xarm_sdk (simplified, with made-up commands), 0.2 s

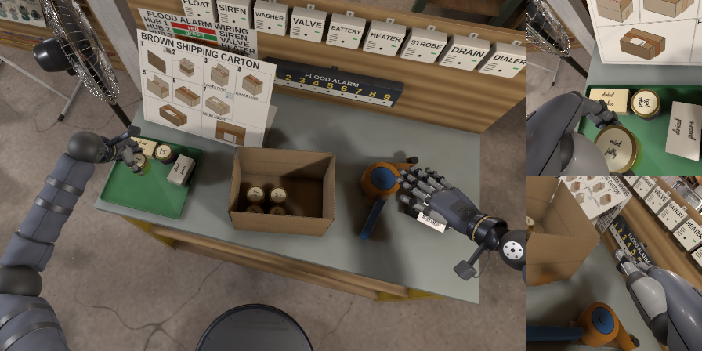R 473 -388 231, 18 13 -97, 80 56 22, 27, tips 55 104 74, 26 141 100, 4 151 106, -17 144 98, -40 123 85. L 611 343 129, -19 -27 -94, -89 -36 28, 47, tips 15 -13 124, 24 -75 125, 6 -77 125, -10 -41 57, -21 -41 52. Base. Camera 242 -37 992, 37 3 -93, 5 -100 -1
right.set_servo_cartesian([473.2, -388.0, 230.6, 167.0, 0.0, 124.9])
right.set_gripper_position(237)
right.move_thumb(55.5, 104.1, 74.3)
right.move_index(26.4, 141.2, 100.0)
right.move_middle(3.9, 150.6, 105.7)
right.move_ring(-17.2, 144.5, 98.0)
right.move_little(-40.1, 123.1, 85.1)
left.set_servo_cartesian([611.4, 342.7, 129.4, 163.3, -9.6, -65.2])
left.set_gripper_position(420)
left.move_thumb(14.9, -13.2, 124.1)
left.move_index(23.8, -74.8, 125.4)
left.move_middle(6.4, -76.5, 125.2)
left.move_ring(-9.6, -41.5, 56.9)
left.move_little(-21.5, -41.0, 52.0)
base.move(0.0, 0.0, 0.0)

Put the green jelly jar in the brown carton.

right.set_servo_cartesian([473.1, -388.3, 230.9, 167.0, 0.0, 124.9])
right.set_gripper_position(240)
right.move_thumb(55.3, 103.4, 74.5)
right.move_index(26.8, 144.4, 95.6)
right.move_middle(3.9, 153.5, 101.5)
right.move_ring(-17.2, 144.3, 98.1)
right.move_little(-39.7, 122.6, 85.1)
left.set_servo_cartesian([595.6, 283.1, 163.4, 161.5, -10.1, -74.4])
left.set_gripper_position(289)
left.move_thumb(16.1, -30.7, 121.4)
left.move_index(22.6, -64.4, 123.4)
left.move_middle(6.3, -67.1, 122.5)
left.move_ring(-10.5, -42.2, 56.4)
left.move_little(-21.1, -40.8, 52.2)
